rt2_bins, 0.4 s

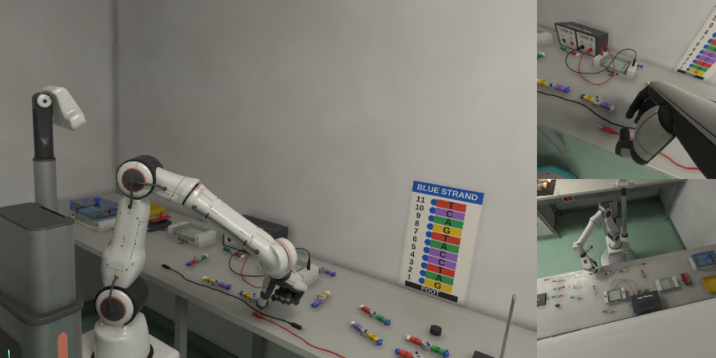R 413 -255 61, 2 35 -93, 100 -3 1, 12, tips 24 43 154, 25 91 156, 9 62 105, -14 57 93, -30 55 84. Base. Camera -588 -926 720, 80 56 -21, 59 -81 7

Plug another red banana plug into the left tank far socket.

0 125 154 97 128 128 128 255 128 133 126 129 123 126 128 128 126 128 128 126 128 128 126 128 128 128
